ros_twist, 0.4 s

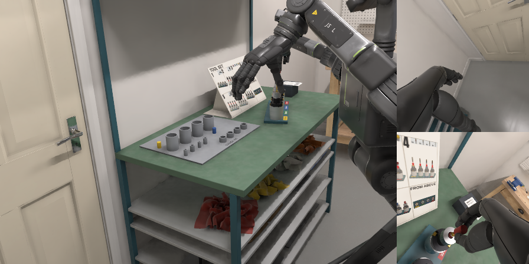R 170 -900 216, 4 -3 -100, -7 -100 3, 9, tips 16 34 124, 24 57 125, 6 60 125, -10 43 56, -22 42 51. L 405 290 423, 0 0 -100, -97 -25 0, 96, tips 15 12 123, 21 -106 124, 4 -106 125, -13 -107 122, -28 -104 102. Base. Camera 497 1171 668, 7 -93 -37, -100 -5 -5

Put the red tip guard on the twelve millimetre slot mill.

right_twist: {linear: {x: -0.001, y: -0.001, z: -0.011}, angular: {x: 0.00, y: 0.00, z: 0.00}}
right_gripper: {position: 0.000}
right_thumb: {thumb_x: 0.000, thumb_y: 0.000, thumb_z: 0.000}
right_index: {index_x: 0.000, index_y: 0.000, index_z: 0.000}
right_middle: {middle_x: 0.000, middle_y: 0.000, middle_z: 0.000}
right_ring: {ring_x: 0.000, ring_y: 0.000, ring_z: 0.000}
right_little: {little_x: 0.000, little_y: 0.000, little_z: 0.000}
left_twist: {linear: {x: 0.000, y: 0.000, z: 0.000}, angular: {x: 0.00, y: 0.00, z: 0.00}}
left_gripper: {position: 0.096}
left_thumb: {thumb_x: 0.000, thumb_y: 0.000, thumb_z: 0.000}
left_index: {index_x: 0.000, index_y: 0.000, index_z: 0.000}
left_middle: {middle_x: 0.000, middle_y: 0.000, middle_z: 0.000}
left_ring: {ring_x: 0.000, ring_y: 0.000, ring_z: 0.000}
left_little: {little_x: 0.000, little_y: 0.000, little_z: 0.000}
cmd_vel: {linear: {x: 0.000, y: 0.000}, angular: {z: 0.000}}
